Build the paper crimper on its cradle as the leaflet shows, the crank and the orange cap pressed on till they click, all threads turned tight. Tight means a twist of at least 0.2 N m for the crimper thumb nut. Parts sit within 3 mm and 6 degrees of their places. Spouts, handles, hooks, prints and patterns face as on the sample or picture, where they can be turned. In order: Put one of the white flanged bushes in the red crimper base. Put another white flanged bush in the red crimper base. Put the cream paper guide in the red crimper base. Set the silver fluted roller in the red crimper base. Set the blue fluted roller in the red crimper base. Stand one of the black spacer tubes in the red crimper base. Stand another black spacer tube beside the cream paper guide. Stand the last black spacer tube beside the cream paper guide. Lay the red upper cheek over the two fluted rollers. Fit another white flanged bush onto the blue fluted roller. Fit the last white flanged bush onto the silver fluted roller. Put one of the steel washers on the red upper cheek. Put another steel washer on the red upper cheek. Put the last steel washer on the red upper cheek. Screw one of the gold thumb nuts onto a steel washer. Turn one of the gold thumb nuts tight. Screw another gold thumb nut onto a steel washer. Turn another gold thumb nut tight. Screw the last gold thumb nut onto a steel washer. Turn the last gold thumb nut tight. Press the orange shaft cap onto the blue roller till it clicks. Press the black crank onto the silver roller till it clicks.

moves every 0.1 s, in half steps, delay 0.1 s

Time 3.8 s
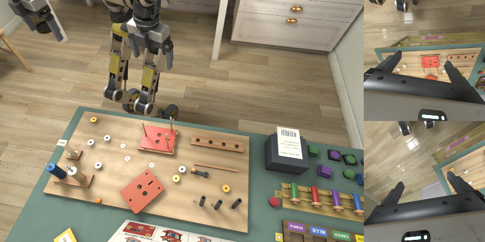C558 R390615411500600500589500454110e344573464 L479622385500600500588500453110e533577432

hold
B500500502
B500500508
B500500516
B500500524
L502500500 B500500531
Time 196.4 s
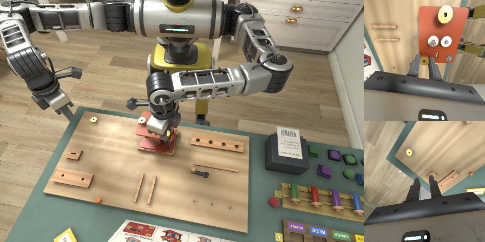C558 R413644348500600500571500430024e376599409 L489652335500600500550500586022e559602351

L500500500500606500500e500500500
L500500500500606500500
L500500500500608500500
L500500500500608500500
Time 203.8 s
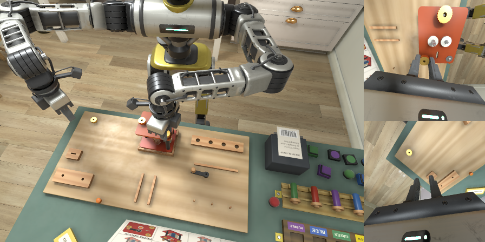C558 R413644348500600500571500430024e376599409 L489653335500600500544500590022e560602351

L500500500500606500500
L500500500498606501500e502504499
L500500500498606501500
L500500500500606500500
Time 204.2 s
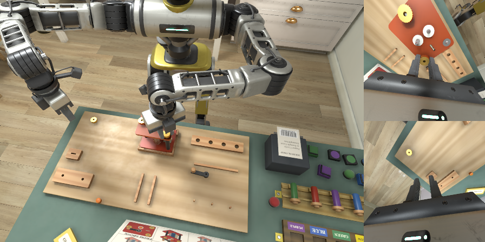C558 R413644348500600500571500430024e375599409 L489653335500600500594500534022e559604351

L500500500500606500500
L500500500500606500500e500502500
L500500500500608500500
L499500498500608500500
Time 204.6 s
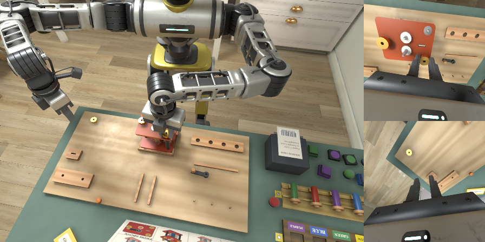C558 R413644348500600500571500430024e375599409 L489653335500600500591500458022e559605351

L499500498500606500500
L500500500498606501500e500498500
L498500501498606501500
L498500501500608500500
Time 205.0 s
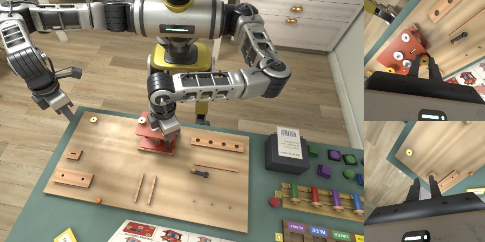C558 R413644348500600500571500430024e375600409 L490653335500600500526500403022e559606351

L498500501500608500500
L498500501500606500500
L498500501500606500500e500500500
L498500501500608500500
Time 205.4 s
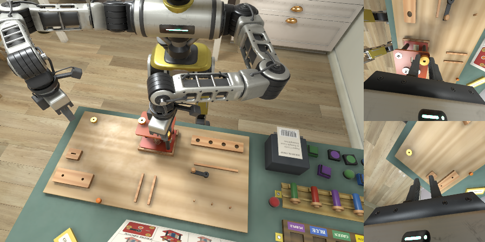C558 R413644348500600500571500430024e376599409 L490653335500600500450500413022e559608351

L498500501500608500500
L498500501498606501500
L498500501498606501500e500498500
L498500501500608500500
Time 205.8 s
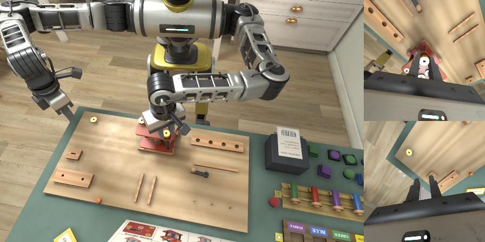C558 R413644348500600500571500430024e375599409 L489653335500600500406500465022e559608351

L500500500500608500500
L500500500500606500500
L500500500500606500500
L500500500500606500500e500500500
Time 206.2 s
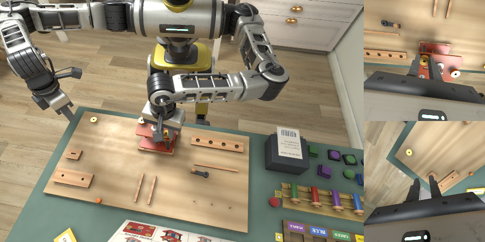C558 R413644348500600500571500430024e375599409 L489653335500600500414500550022e559609351

L500500500500606500500
L500500500500600500500
L500500500500564500500
L500500500500524500500
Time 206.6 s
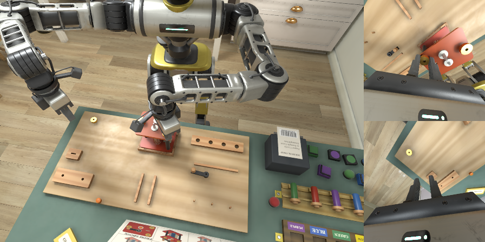C558 R413644348500600500571500430024e375599409 L489653335500600500460500592022e559609351

hold
hold
L500500500500500500510
L500500500500500500509
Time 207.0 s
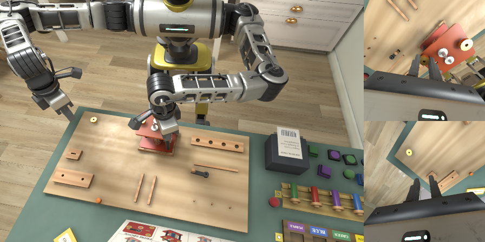C558 R413644348500600500571500430024e375599409 L489653335500600500464500593027e559610351

L500500500500492500500
L500500500500456500500e504494501
L500500500500418500500
L500498500500398500500
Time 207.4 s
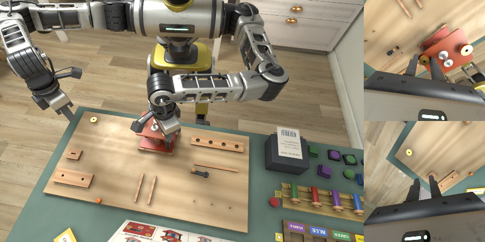C558 R413644348500600500571500430024e375599409 L489653335500600500437500578031e559609351

L500500500500394500500
L500500500500392500500e502492501
L500500500500392500500
L500498500500394500500
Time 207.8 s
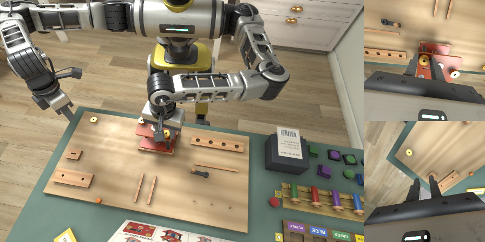C558 R413644348500600500571500430024e376600409 L489653335500600500401500511031e559608351

L500500500500394500500
L501502502500394500500
L500500500500394500500e500494500
L500500500500394500500
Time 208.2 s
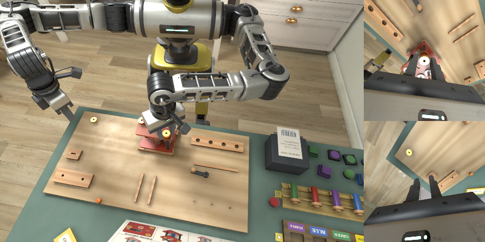C558 R413644348500600500571500430024e376600409 L489653335500600500416500446031e559608351

L500500500500392500500
L500502500500392500500e498492501
L500500500500394500500
L500498500500394500500
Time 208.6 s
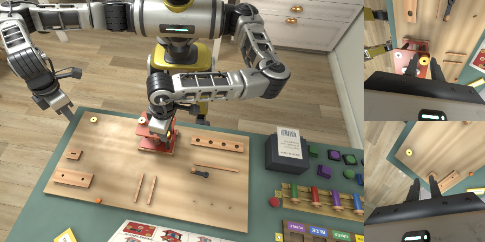C558 R413644348500600500571500430024e375600409 L489653335500600499489500401031e559606351

L500498500500394500500
L500500500501394502500
L500500500501392502500e504494501
L500500500500392500500
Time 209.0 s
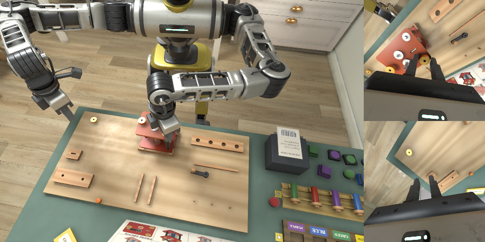C558 R413644348500600500571500430024e376599409 L489653335500600500554500416031e559607351

L500500500500394500500
L500500500500394500500
L502500499500394500500e502490501
L500500500500394500500
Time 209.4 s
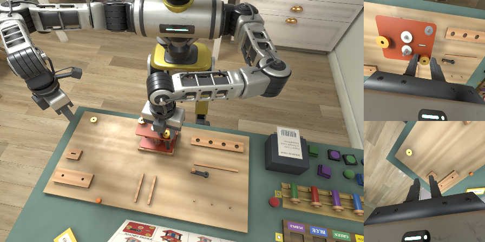C558 R413644348500600500571500430024e376599409 L489653335500600500598500479031e559606351

L500500500501392502500
L500500500501392502500
L500500500500394500500e502494501
L500500500500394500500
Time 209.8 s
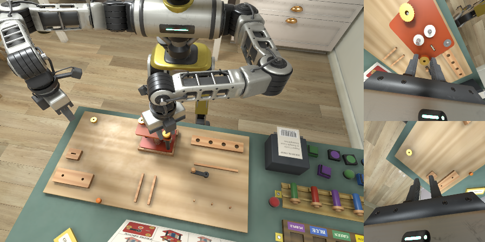C558 R413644348500600500571500430024e376599409 L489653335500600500578500562031e560604351

L500500500500400500500
L500500500500436500500
hold
hold
